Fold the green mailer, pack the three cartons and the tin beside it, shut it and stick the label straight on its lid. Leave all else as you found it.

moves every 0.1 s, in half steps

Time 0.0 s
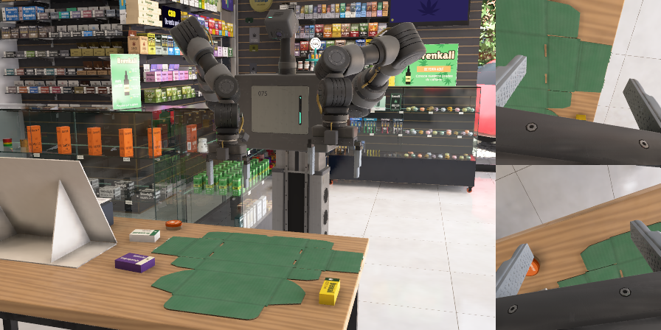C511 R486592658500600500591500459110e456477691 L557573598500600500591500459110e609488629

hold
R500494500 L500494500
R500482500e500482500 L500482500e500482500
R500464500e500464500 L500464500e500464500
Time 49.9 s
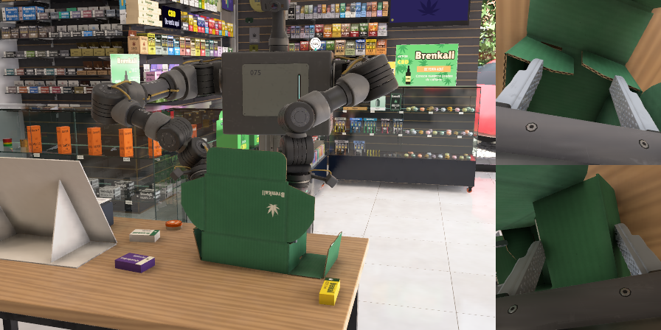C511 R479602588527574439424555533078e401527644 L530606572500600500468500405076e581510592

R502512494498502506500
R497524498498504516490
R501528496502502524490
R508528493508500529490
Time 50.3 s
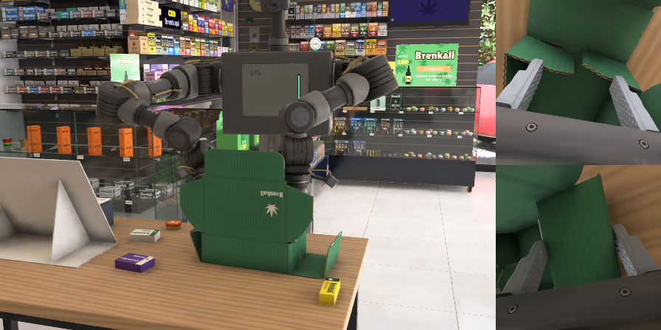C511 R477605589515578439417543536072e406526640 L530606572500600500468500405076e581510592

R512534491514498534490
R513540490516498535490
R506542495516500535490
R498540499516500535490
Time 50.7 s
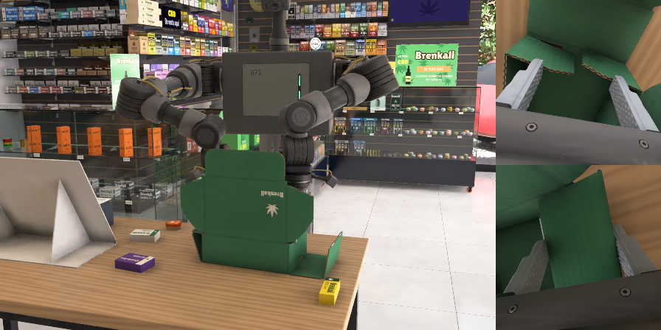C511 R479609588498583445410523538070e423523629 L530606572500600500468500405076e581510592

R489548501521500539490e599502460
R484556505525500540490e600506466 L498528499
R479562507524500534500
R477566507
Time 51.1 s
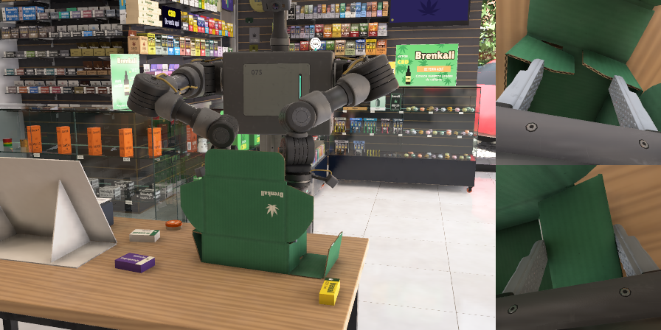C511 R479608588489582444409514538071e432521625 L530606572500600500468499405075e580510592

R475568509
R496508489501500498500 L496508489
hold
hold
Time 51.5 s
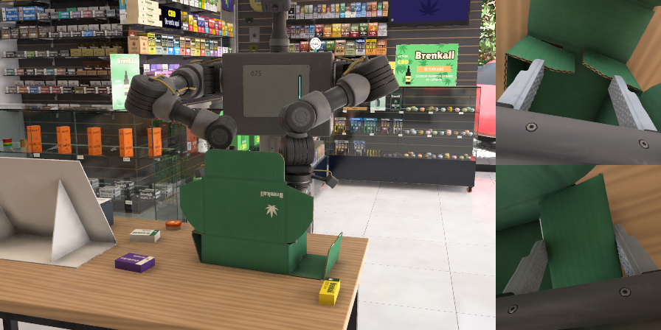C511 R478609587491581442409516537071e431521625 L530606571500600500468500405074e580510592

hold
hold
hold
R500502497500500500500
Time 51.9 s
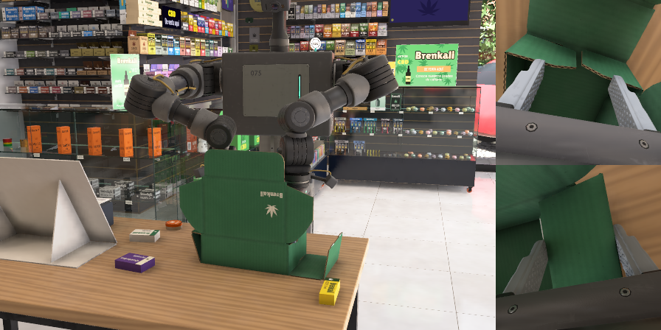C511 R478608587491581443409516537071e431521625 L530606570500600500468500405073e580510592

hold
hold
L502508501500500500500
R501500498500500500500
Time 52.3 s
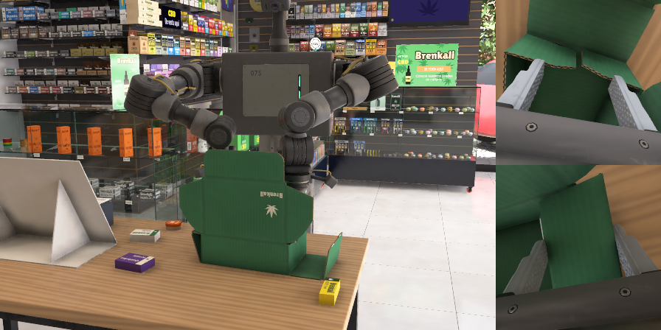C511 R478608586491581442409516537070e431521625 L530606570500600500468500405074e580510592

hold
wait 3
R498502499500500500540
hold
hold
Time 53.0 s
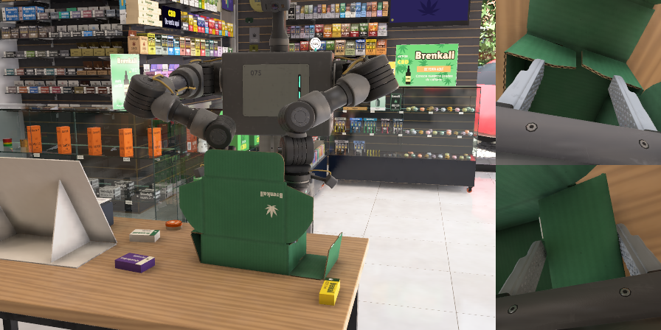C511 R478608586491581442409517537077e430521625 L530606570500600500468500405074e580510592

hold
hold
hold
R500500500502502494500 L502512501
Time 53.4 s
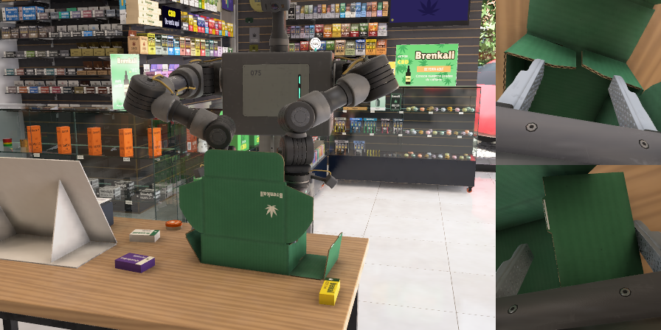C511 R478608586491581442409517537110e430521625 L530606570500600500468500405074e580510592

R503498500503502482500 L502516501
R504494498502500471500 L502520501
R504490495499498466500 L502524501
R502486494495498464500 L502526501
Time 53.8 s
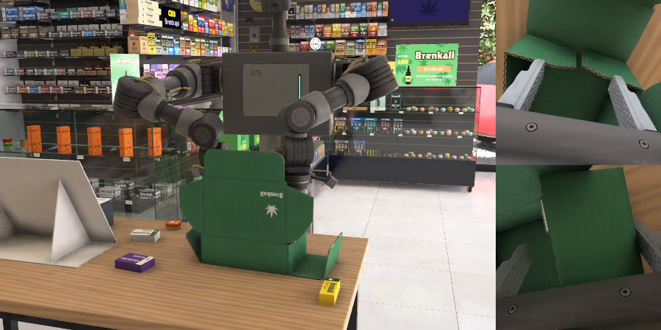C511 R479607586504582443412531537110e419522631 L530606570500600500468500405073e580510592

R504486495494498462500
R502488494491498463500
R501488496490498464500
R499488494489498466500
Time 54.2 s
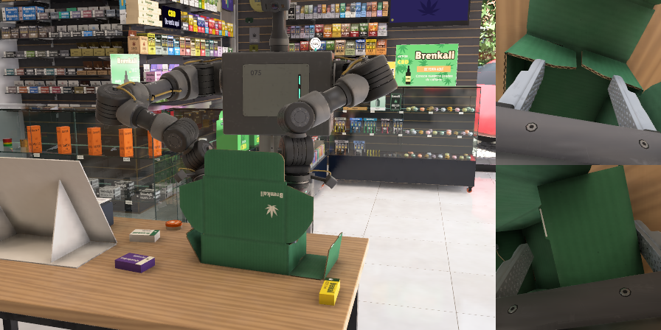C511 R479604586524575439422553534110e403529643 L530606570500600500468500405073e580510592

R501486496488498463500
R501490496490498470500
R498494496
Re495500506
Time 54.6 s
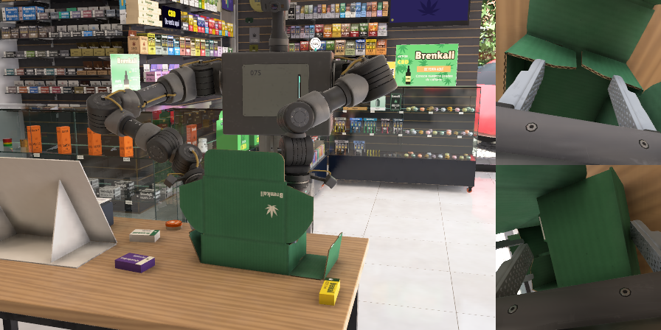C511 R479602586538566435433568530110e395535653 L530606570500600500468500405073e580510592

R502502494498500499500
R502502494498500499460
R500504497500500500460
R500504497500500500460
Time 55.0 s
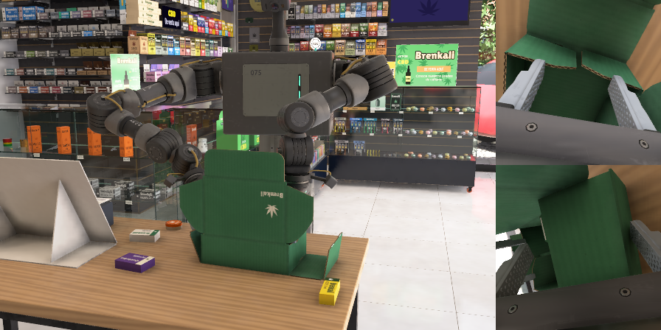C511 R479602586538565434434569529104e395535653 L530606570500600500468500405073e580510592

R501502496500500500462
hold
hold
R501502496501500498500 L498526503
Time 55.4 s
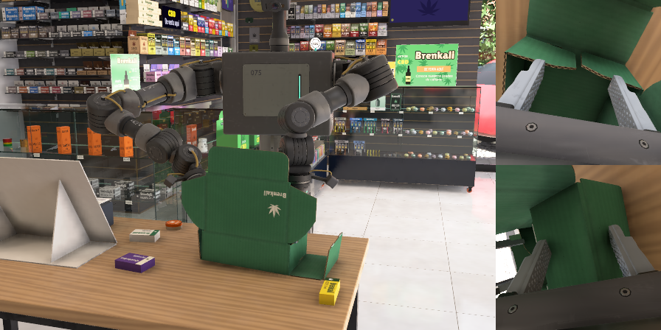C511 R479602586538565434433569529066e395535653 L530606570501600500468500405073e580510592

hold
hold
hold
R501506496501500511500
R501512496504502524500
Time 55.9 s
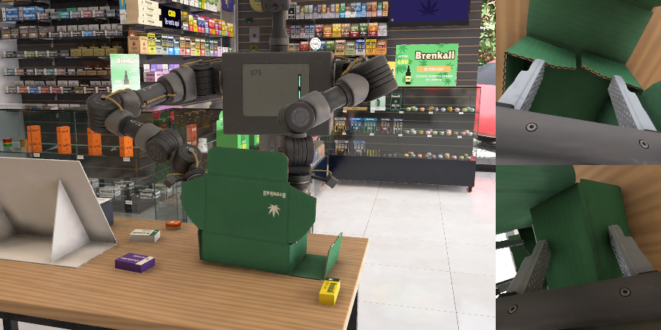C511 R479602586538565435433568530066e395534652 L530606570501600500468500405073e580510592

R500516497507502533500
R498518496507504536478e557464436
R498522496511502539500e571460428
R501528496515502539500e587464423
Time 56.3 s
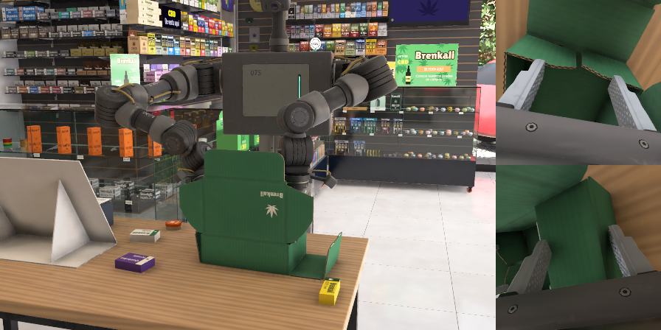C511 R479605586519576438419548534062e405528641 L530606570500600500468500405073e580510592

R502532494518500539500e601472429
R503536492518500539500
R499538494518500539500
R495536496516502538496
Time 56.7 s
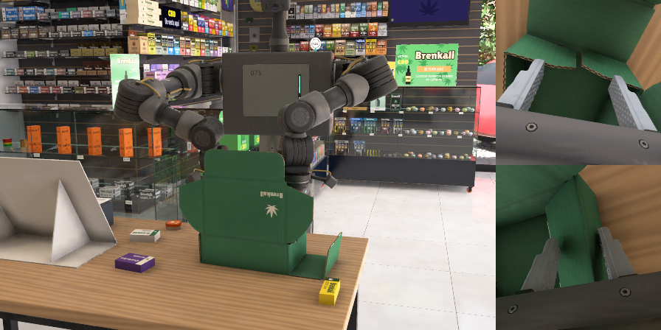C511 R479611586499585447410522537044e424524628 L530606570500600500468500405074e580510592

R489532501515502537500
R485528503512500530482
R482522504508500519500
R480518503
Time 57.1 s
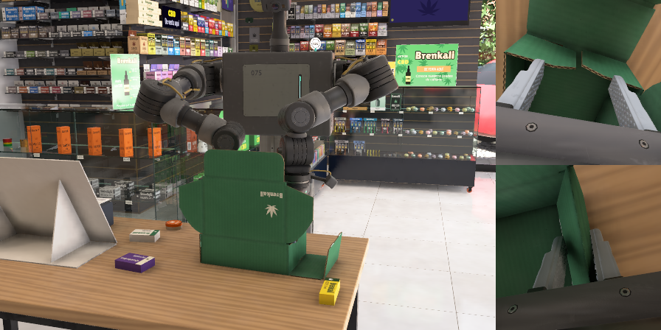C511 R478615587482586453408502539026e437524623 L530606570499600500468500405074e580510592

R483514502503500502490
R486512502503500502485
hold
hold
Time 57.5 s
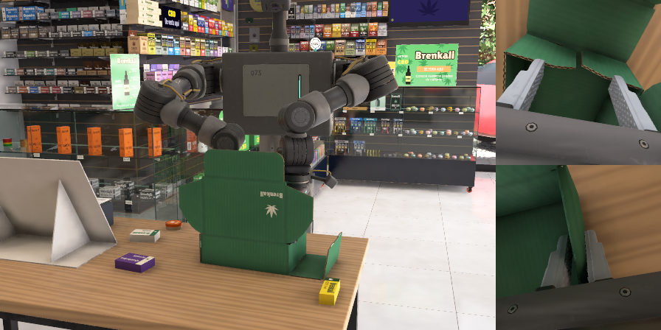C511 R477616587481586453408501539016e437525623 L530606570499600500468500405074e580510592

hold
R491512498
R492520497
R494528498502500501492
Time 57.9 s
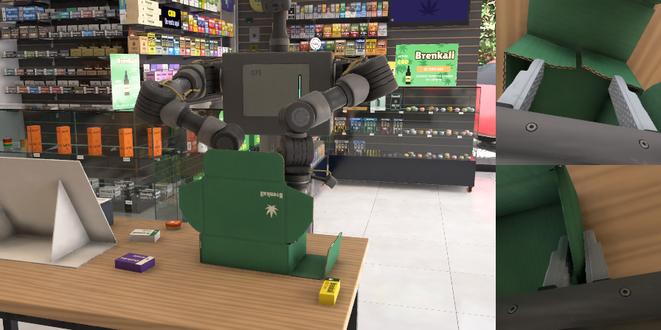C511 R476616587481586453408501539013e437525623 L530606570500600500468500405074e580510592

R494534498502500501504
R494532498
R495530496
hold
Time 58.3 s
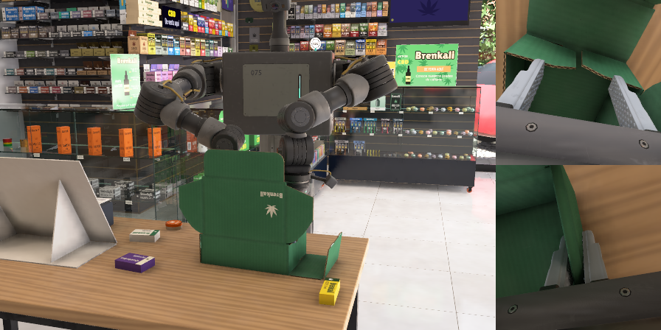C511 R476618588481587454408500539011e437526624 L530606570500600500468500405074e580510592

hold
hold
hold
hold
